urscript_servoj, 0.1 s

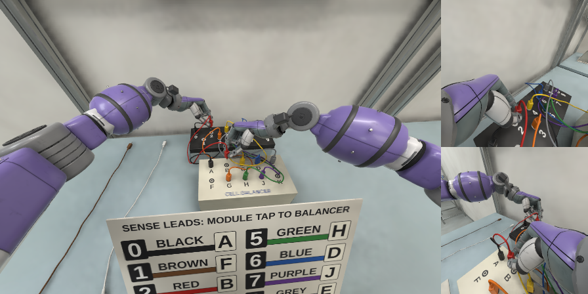R joints 85 49 -71 105 -82 46 -158, 463 -26 164, -36 53 -77, 82 57 0, 1, tips 16 36 124, 16 59 125, 7 45 62, -11 43 56. L joints 92 27 -70 54 110 -53 -1, 638 44 150, -28 -58 -77, -90 43 0, 2, tips 15 -34 124, 16 -57 125, 6 -45 62, -10 -43 56. Torso joints 471. Base. Head 0 46. Camera 148 0 511, 70 0 -72, 0 -100 0
servoj([1.4776, 0.8535, -1.2372, 1.8321, -1.4359, 0.7977, -2.7509]) # right
rq_move(252) # right
set_thumb([0.016, 0.036, 0.124]) # right
set_index([0.016, 0.059, 0.125]) # right
set_middle([0.007, 0.045, 0.062]) # right
set_ring([-0.011, 0.043, 0.056]) # right
servoj([1.6067, 0.4645, -1.2137, 0.9449, 1.9284, -0.9228, -0.0253]) # left
rq_move(250) # left
set_thumb([0.015, -0.034, 0.124]) # left
set_index([0.016, -0.057, 0.125]) # left
set_middle([0.006, -0.045, 0.062]) # left
set_ring([-0.010, -0.043, 0.056]) # left
set_torso([0.471])
set_base([0.000, 0.000, 0.0000])
set_head([0.0007, 0.7993])

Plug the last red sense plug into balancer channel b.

servoj([1.4499, 0.8495, -1.2437, 1.8212, -1.4448, 0.7779, -2.7731]) # right
rq_move(255) # right
set_thumb([0.017, 0.049, 0.119]) # right
set_index([0.018, 0.045, 0.120]) # right
set_middle([0.007, 0.045, 0.063]) # right
servoj([1.5912, 0.4557, -1.2080, 0.9281, 1.9283, -0.9176, -0.0457]) # left
rq_move(255) # left
set_thumb([0.018, -0.047, 0.120]) # left
set_index([0.018, -0.042, 0.120]) # left
